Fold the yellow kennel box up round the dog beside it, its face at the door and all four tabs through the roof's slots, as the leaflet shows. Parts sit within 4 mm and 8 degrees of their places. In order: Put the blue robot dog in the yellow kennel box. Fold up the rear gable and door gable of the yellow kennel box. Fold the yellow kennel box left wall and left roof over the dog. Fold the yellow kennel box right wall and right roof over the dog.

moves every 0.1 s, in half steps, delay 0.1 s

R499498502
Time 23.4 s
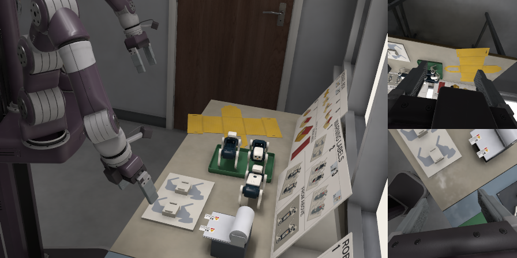C529 R469663468530592524577491437094e421556488 L458643640538591485531503595094e395546613

R500492500 L499494502
R500480500e500482500 L499480502e498482499
R497464501e500464500 L499462502e500464500
R497452501e499454502 L499452502e498456499
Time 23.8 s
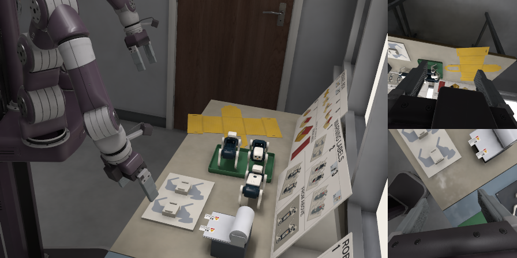C529 R469658468530592524577491437094e421552488 L458638640538591485531503595094e395542613

R500448500e495454504 L497450501e496458495
R499454502e498458503 L498454499e497458498
R499460502e501460498 L498460499e502458501
R500470500e507464492 L499470502e508460507
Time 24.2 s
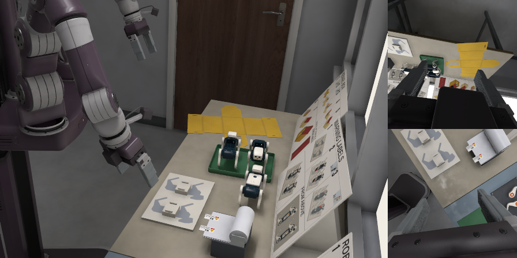C529 R469648468530592524577491437094e421543489 L458628639538591485531503595094e395533612

R500486500e506480494 Le508476507
hold
R499498502
hold
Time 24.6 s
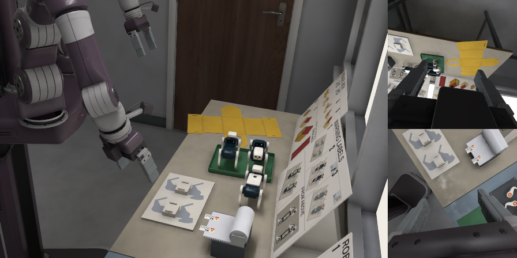C529 R469647468530592524577491437094e421540488 L458627640538591485531503595094e396530613

hold
R522498483496510495482 L513504498501510498478
R553496461492524491500 L528514496500520496500
R584494440490538485500 L546524492501530494500
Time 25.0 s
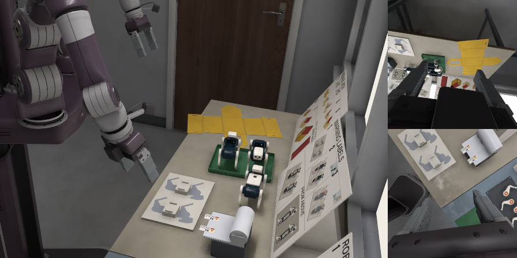C529 R474647464535592519571487431076e423541487 L461628639538591482538502592072e399530616

R603490423487550479500 L559530490502536492500
R611486412486558476500 L561536487502540489500
R610482407487564474500 L559538486503540488500
R607478405491572472500 L556540484503536488500
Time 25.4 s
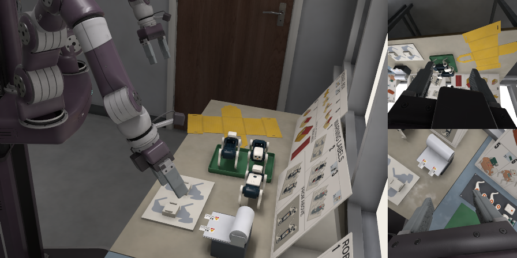C529 R497645446551586493535472411076e431546484 L474636636537589473563497577072e413535625

R602474404492578470500 L551542484503534488500
R592476410496584467500 L549546480505536487500
R579480421500586468500 L545548478505534487500
R562488437506588469500 L543550479503532488500
